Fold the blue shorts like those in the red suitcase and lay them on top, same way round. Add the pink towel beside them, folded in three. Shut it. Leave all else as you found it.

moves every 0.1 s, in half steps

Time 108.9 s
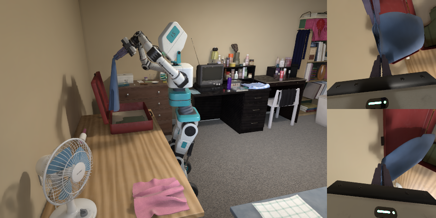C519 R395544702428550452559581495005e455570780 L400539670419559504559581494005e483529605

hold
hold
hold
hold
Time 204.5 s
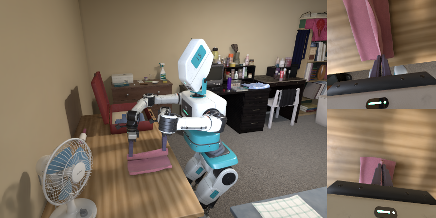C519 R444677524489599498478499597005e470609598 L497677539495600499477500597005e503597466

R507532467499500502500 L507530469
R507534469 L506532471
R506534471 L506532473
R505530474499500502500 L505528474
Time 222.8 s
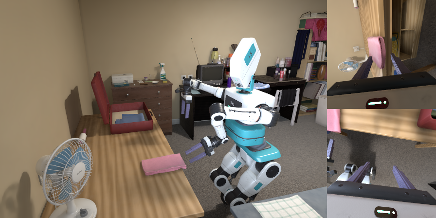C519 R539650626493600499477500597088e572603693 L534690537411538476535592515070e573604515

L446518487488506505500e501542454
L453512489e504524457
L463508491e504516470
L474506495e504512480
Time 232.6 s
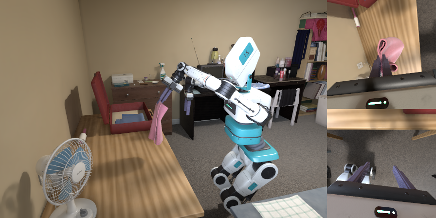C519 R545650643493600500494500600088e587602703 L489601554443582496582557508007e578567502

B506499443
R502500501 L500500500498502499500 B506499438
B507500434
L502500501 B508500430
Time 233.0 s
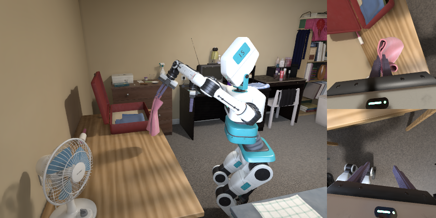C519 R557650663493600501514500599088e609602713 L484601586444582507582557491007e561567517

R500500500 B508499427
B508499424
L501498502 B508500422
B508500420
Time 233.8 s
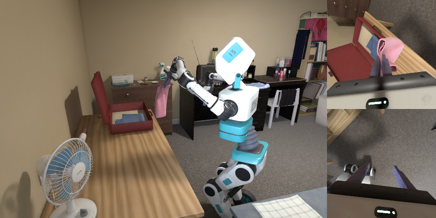C519 R599650698494600504560500580088e669602717 L498601665454582533568557453007e534567567

B508500421
B508500423
B508499426
B508499429
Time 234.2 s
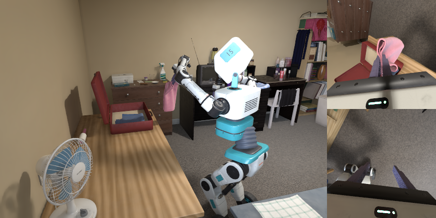C519 R624650706495600505577500564088e697602708 L519601697463582543555557438007e530567595

B507500432
B507500437
L499498498502502501500 B506500442
B506500447
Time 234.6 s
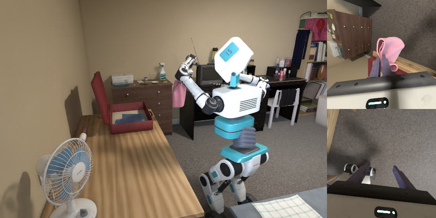C519 R646650708497600506588500548088e718602696 L540601720472582550541557429007e532567617

B505499453
R498500499 L500500500 B504499459
B503500465
B503500472
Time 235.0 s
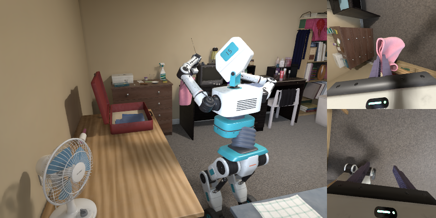C519 R659650707497600506593500537088e730602686 L556601732478582553533557425007e536567632

B503500479
L498500499 B502500486
R498500501 B501500493
L499500498500500500500 B501500498
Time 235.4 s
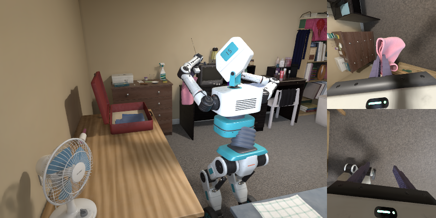C519 R663650707498600507594500534088e734602682 L561601735480582554530557424007e537567637

B506500500
B513500500
B519500500
B525500500
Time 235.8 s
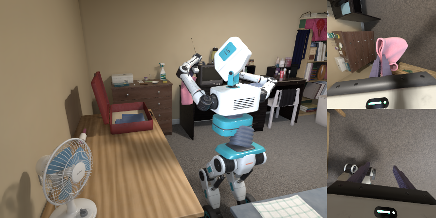C519 R661650713498600507594500534088e732602687 L559601741480582554530557424007e535567642

L500500500 B531500500
R500500500 B536500500
B541500500
B546500500
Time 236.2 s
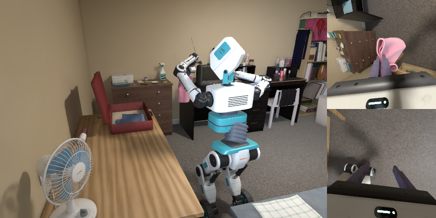C519 R655650729498600507594500534088e727602702 L553601757480582554530557424007e530567657

B551500500
B555500500
B559500500
B562500500
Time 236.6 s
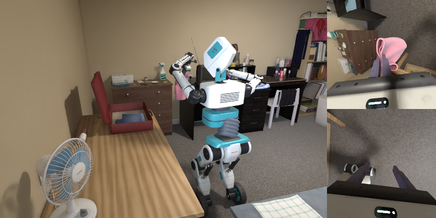C519 R647650753498600507594500534088e720602725 L545601781480582554530557424007e522567680

B565500500
B568500500
B569500500
B570500500
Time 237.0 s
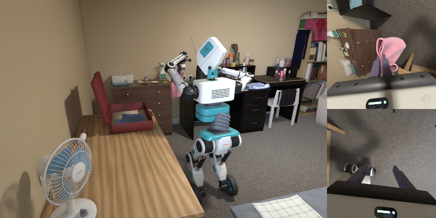C519 R637650782498600506594500534088e710602753 L535601810480582554530557424007e513567708

B571500499
B571500499
B571500500
B570500500
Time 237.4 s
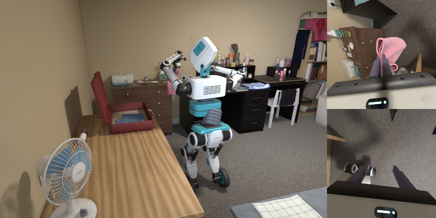C519 R627650812498600506594500534088e700602783 L525601840480582554530557424007e503567739

B569500500
B567500500
B564500500
B561500500
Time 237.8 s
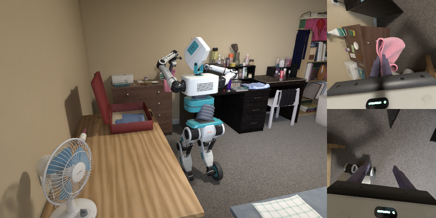C519 R618650840498600506594500534088e690602812 L516601868480582554530557424007e493567767

B558500500
B554500500
B549500500
B545500500
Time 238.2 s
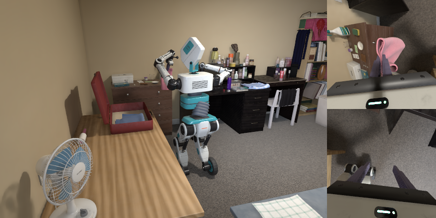C519 R610650862498600506594500534088e682602835 L508601890480582554530557424007e485567790

B540500500
B535500500
B529500500
B523500500
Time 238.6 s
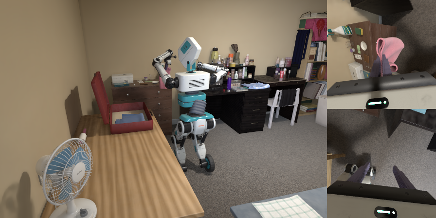C519 R605650876498600506594500534088e677602850 L503601905480582554530557424007e480567806

B517500500
B511500500
hold
B501500503
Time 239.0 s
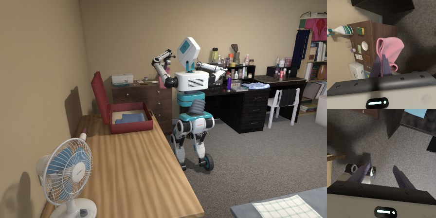C519 R604650880498600506594500534088e675602855 L502601908480582554530557424007e478567811

B502500509
B503500517
B505500525
L498500499 B506500532
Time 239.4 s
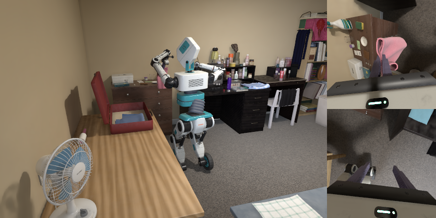C519 R597650883497600506592500539088e670602861 L493601905477582552535557426007e476567807

L496500499 B508500539
R498500501 B509501546
B510501552
L498498499500498500500 B510501558
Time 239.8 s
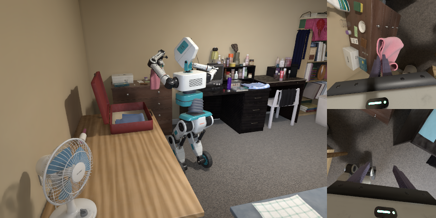C519 R577650889496600506585500553088e654602877 L471601895469582548545557432007e469567796

B511500563
L501500498 B512500568
B513501572
R498500499 B514501575
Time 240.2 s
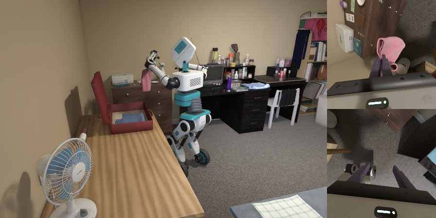C519 R548650892495600505572500570088e627602897 L443601875459582540559558443007e463567779

B514501577
B514501579
B515501581
B515501581
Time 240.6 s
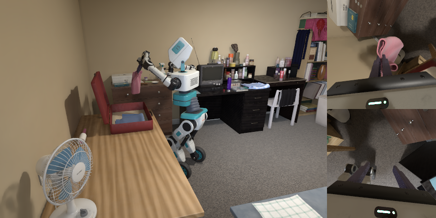C519 R514650887494600504552500585088e590602911 L417601845450582529571558459007e460567757

L498500499 B515501581
B515501580
L501498498501498498500 B514501578
B513501575
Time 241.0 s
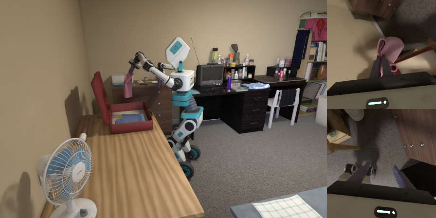C519 R483650875494600502530500595088e550602917 L399601810445582516579557478007e462567735

L502500501500498500500 B513501572
B513501569
B512501564
B511501559
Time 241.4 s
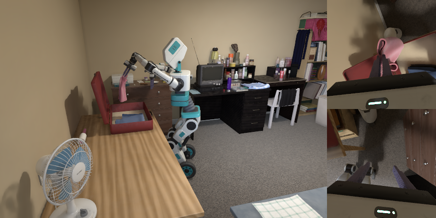C519 R459650859493600501509500600088e515602913 L391601778443582504582557495007e468567717

L502498501 B510500553
R502500501 B508500547
B507500541
B506500534
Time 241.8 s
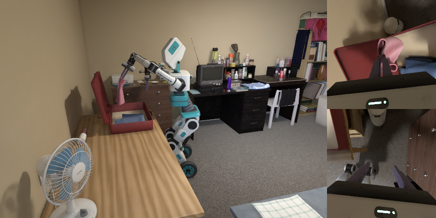C519 R446650845493600500495500600088e492602907 L390601756443582496582557507007e475567706

L499498502 B505500527
R499500502 B504501519
B502500511
R501500502 L499500502
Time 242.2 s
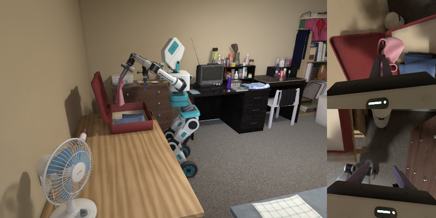C519 R442650840493600500490500600088e483602903 L390601748443582493581557511007e478567702

hold
hold
hold
hold
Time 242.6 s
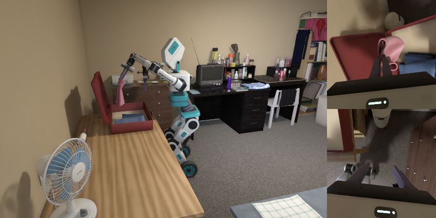C519 R442650840493600499490500600088e484602903 L390601748443582493581557511007e478567702

hold
hold
hold
hold
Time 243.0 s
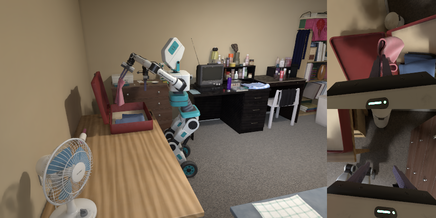C519 R442650841493600499490500600088e483602903 L390601748443582493581557511007e478567702

hold
hold
hold
hold
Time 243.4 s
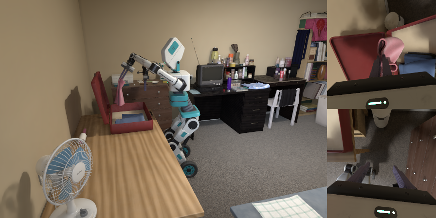C519 R442650841493600499490500600088e483602903 L390601748443582493581557511007e478567702

hold
hold
hold
hold
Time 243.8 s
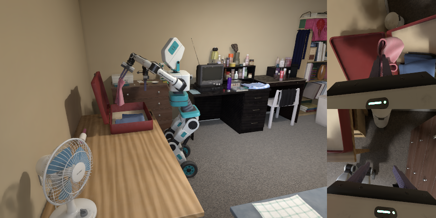C519 R442650841493600499490500600088e483602903 L390601748443582493581557511007e478567702

hold
hold
hold
hold
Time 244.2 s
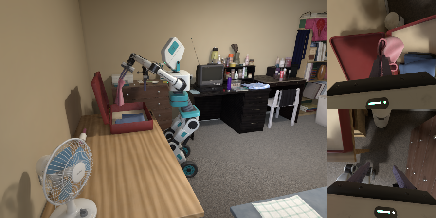C519 R442650840493600499490500600088e483602903 L390601748443582493581557511007e478567702

hold
hold
hold
hold
L498506499500498500500
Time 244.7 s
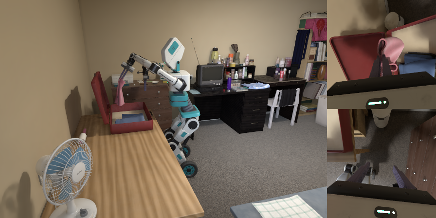C519 R442650840493600499490500600088e483602903 L390601748443582493581557511007e478567702

L496512501500496500500
L493520502500494500500
L491524502500494500500
L489532501502492501500
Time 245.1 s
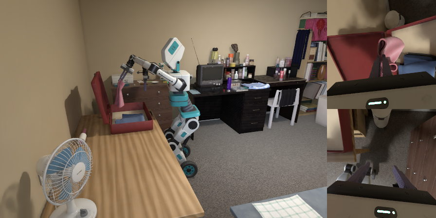C519 R442650841493600499490500600088e483602903 L388606749444582490581557514007e477568703

L487536502502492501500
L485538502499492502500
L483538501499492502500
L482538499499494502500
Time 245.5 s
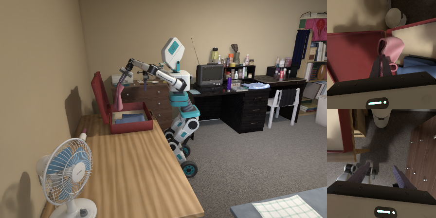C519 R442650841493600499490500600088e483602903 L384614749444582487580558518007e474572705

L480536496
L478536496501498502500e494512500
L478536496
L478534496501500504500
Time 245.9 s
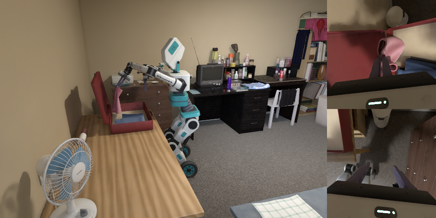C519 R442650841493600499490500600088e483602903 L380622748443581487579559519007e472575705

L479534494
L483536495499498504500
L488538497499498504500
L499540502
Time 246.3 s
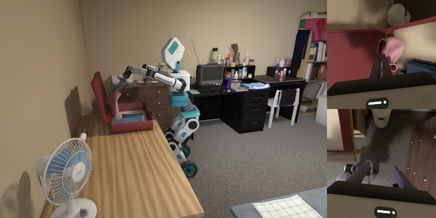C519 R442650841493600499490500600088e483602903 L376631747441579486577561518007e470580705

L510536501501500502500
L522532504
L529526506
L533526507e507490490
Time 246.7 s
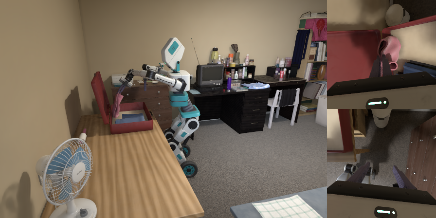C519 R442650840493600499490500600088e483602903 L381638748440579486577562518007e470581701

L531526507e507492491
L531528507
L529532506
L527532506
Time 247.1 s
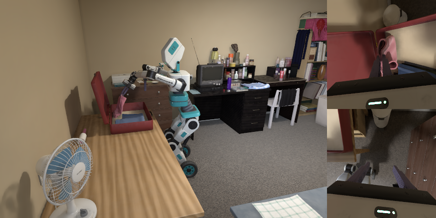C519 R442650840493600499490500600088e483602903 L388645750440579486577561518007e471581699

L527530506
L524526505
L520522504
L515516504
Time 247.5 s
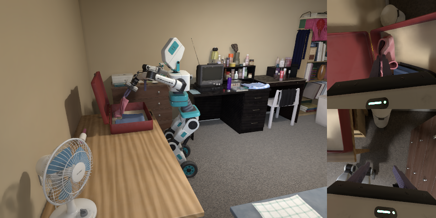C519 R442650840493600499490500600088e483602903 L393650751440579486577561518007e471582697

L510510503
hold
L502502499
hold
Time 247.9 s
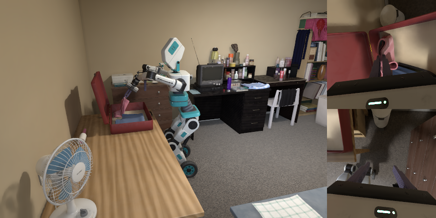C519 R442650840493600499490500600088e483602903 L394651751440579486577561518007e471582697

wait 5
L498500501499500502500
hold
L504504501
L508508500
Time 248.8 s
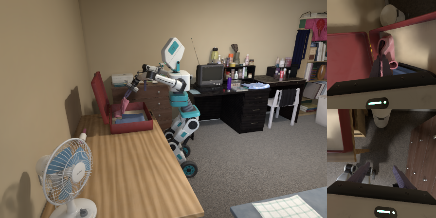C519 R442650841493600499490500600088e483602903 L394652751440579486577562518007e471582697

L512512501500498500500
L514518502
L517524505501500498500
L521528506
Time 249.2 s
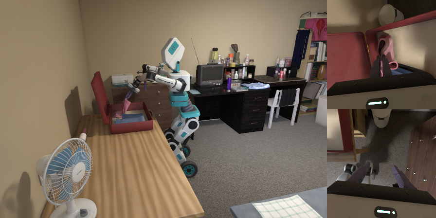C519 R442650841493600499490500600088e483602903 L397655752441579486577561518007e471583697

L526528505
L526528505501498498500e497502503
L524528505e496502505
L523530507e497506503
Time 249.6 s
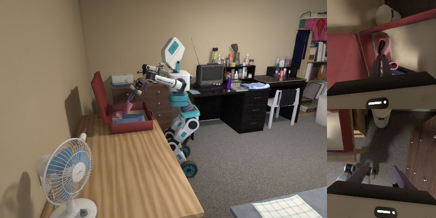C519 R442650841493600499490500600088e483602903 L403662753442580486578560518007e470585697

L523530507501500498500
L525528507501500496500
L526528505501498496500
L526530505502498494500
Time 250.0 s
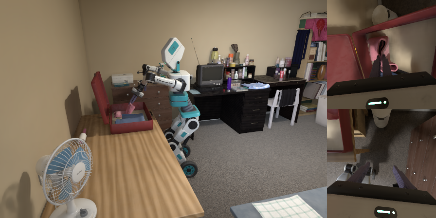C519 R442650841493600499490500600088e483602903 L408668755443581486579558518007e469587698

L526530505502500492500
L527530506502500492500
L527530506502500492500
L526530505502500492500
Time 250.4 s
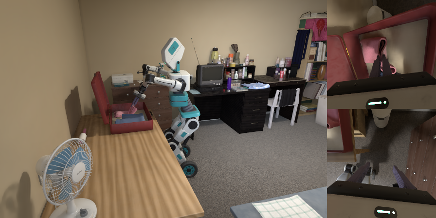C519 R442650840493600499490500600088e483602903 L414675756447584487582554519007e468590698

L526530505503498490500
L525530507503498490500
L523528507502500492500e496506505
L520524504502500492500
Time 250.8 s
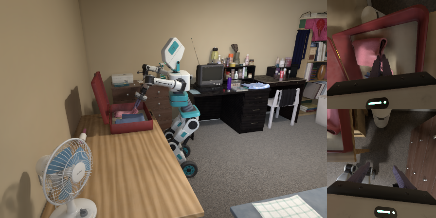C519 R442650840493600499490500600088e483602903 L420682757453587488585549520007e467592698

L512516501502500492500
L508512502
L504506501
L502502501
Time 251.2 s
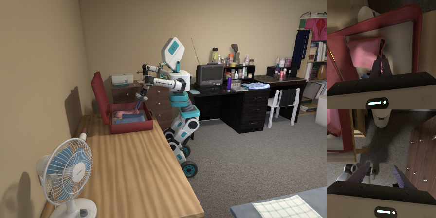C519 R442650840493600499490500600088e483602903 L422685758455589489586546520007e467594698

hold
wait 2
L504502501501500496500
L510506503
L515508504501500496500
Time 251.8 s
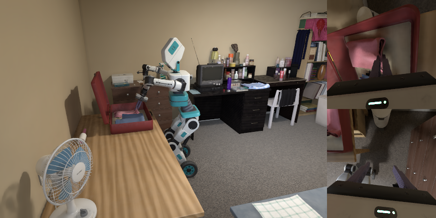C519 R442650840493600499490500600088e483602903 L423685758456589490587545520007e467594698

L520510504502500494500
L518508503502500494500
L513508504502498494500
hold
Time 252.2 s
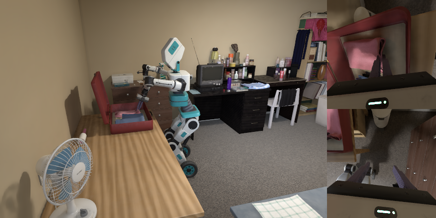C519 R442650840493600499490500600088e483602903 L426687759459591490588542521007e466595698

L502502501501500498500
hold
hold
hold
L500500500500500500523
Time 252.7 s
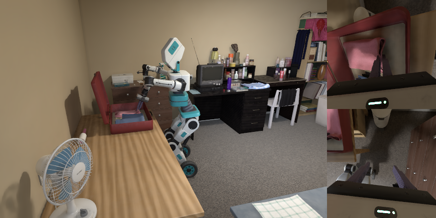C519 R442650841493600499490500600088e483602903 L426687759459591490588542521007e466595698

hold
hold
hold
hold
